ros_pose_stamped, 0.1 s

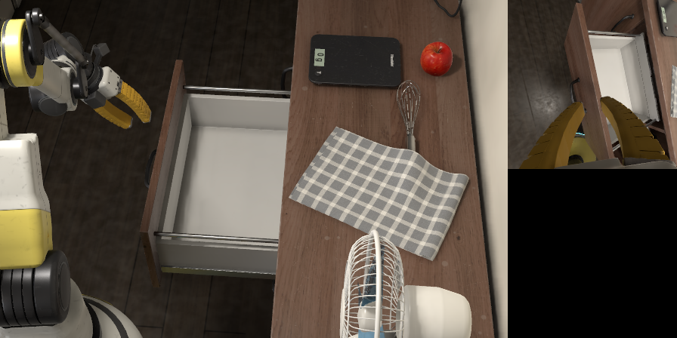R 600 -47 837, 13 -47 -87, -2 -88 47, 33. Camera -585 -442 2185, 62 7 -78, 9 -100 -2
pose: {position: {x: 0.6003, y: -0.0475, z: 0.8365}, orientation: {x: 0.968, y: 0.005, z: 0.067, w: 0.242}}
gripper: {position: 0.0332}

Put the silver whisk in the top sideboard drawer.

pose: {position: {x: 0.5984, y: -0.0932, z: 0.8625}, orientation: {x: 0.975, y: 0.007, z: 0.087, w: 0.203}}
gripper: {position: 0.0404}
